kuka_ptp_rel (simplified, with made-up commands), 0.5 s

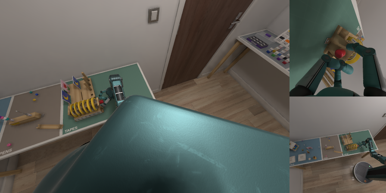R joints 54 29 78 14 -107 -91, 454 -275 62, 61 53 -59, 45 38 81, 50, tips 0 29 107, 30 17 153, -30 17 152. Torso joints 664. Base. Head -72 61. Camera 50 -62 740, 15 -46 -88, -95 -31 0

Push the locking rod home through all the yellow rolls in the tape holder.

PTP_REL {A1 5.95, A2 -1.81, A3 12.63, A4 0.99, A5 -4.38, A6 -3.11}
GRIP(50.5)
